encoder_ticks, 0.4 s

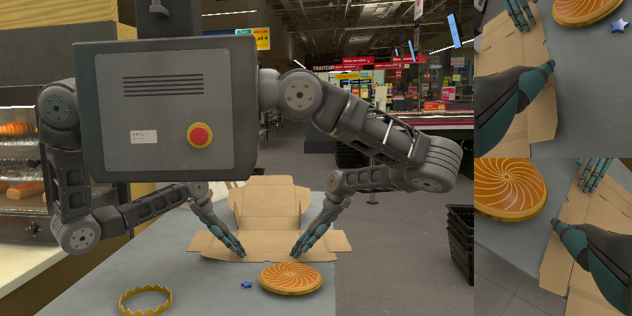R joints -2 64 -27 108 73 -64 -61, 360 -353 841, -3 -30 -95, 11 95 -30, 29, tips 56 104 74, 26 141 100, 5 155 99, -17 144 98. L joints 9 14 -45 106 24 -84 -27, 348 5 843, -6 29 -95, -25 92 30, 27, tips 56 -104 74, 26 -140 101, 6 -152 103, -17 -143 100. Torso joints 455. Base. Camera -793 -194 1344, 98 9 -17, 9 -100 -4
2030,2772,1746,3271,2875,1325,1350,29,56,104,74,26,141,100,5,155,99,-17,144,98,2146,2204,1531,3258,2324,1089,1745,27,56,-104,74,26,-140,101,6,-152,103,-17,-143,100,455,0,0,2048

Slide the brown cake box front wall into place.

2013,2801,1757,3260,2897,1333,1324,27,56,104,74,27,144,97,5,151,104,-17,144,98,2185,2182,1476,3222,2320,1079,1788,28,56,-103,74,27,-143,97,7,-154,102,-17,-145,96,454,0,0,2048
